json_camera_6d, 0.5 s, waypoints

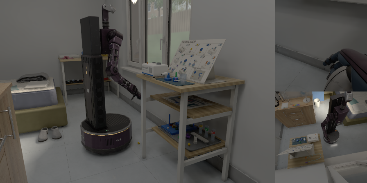R -12 71 1887, -26 67 69, 88 -12 45, 61, tips 13 -10 103, 13 89 104, 5 37 62, -8 34 56, -18 33 50. Base. Camera 1024, -1 -97 -25
{"arm": {"position": [-0.012, 0.071, 1.887], "rotation": [-0.389, -0.732, 0.560, 0.883, -0.124, 0.452], "gripper": 0.061, "thumb": [0.013, -0.010, 0.103], "index": [0.013, 0.089, 0.104], "middle": [0.005, 0.037, 0.062], "ring": [-0.008, 0.034, 0.056], "little": [-0.018, 0.033, 0.050]}, "base": [0.000, 0.000, 0.000]}

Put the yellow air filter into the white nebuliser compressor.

{"arm": {"position": [-0.012, 0.071, 1.887], "rotation": [-0.387, -0.732, 0.561, 0.884, -0.121, 0.453], "gripper": 0.061, "thumb": [0.013, -0.011, 0.103], "index": [0.013, 0.089, 0.104], "middle": [0.005, 0.037, 0.062], "ring": [-0.008, 0.034, 0.056], "little": [-0.018, 0.033, 0.049]}, "base": [-0.039, 0.000, 0.001]}
